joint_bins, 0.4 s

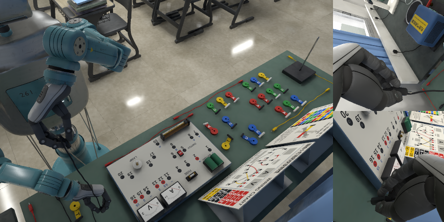R joints 49 7 -45 70 44 -56 -53, 594 -7 122, 45 -7 -89, 16 99 0, 4, tips 16 36 124, 24 58 125, 6 54 125. L joints 103 7 -47 64 75 -88 -39, 570 2 546, 45 5 -89, -9 100 0, 5, tips 16 -35 124, 24 -55 126, 7 -56 126. Torso joints 378. Base. Camera 963 14 1026, -52 38 -77, 59 81 1

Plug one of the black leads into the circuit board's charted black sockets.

122 140 130 160 122 112 145 0 128 128 128 128 128 128 128 128 128 114 138 127 154 124 130 139 0 128 128 128 128 128 128 128 128 128 128 128 128 128
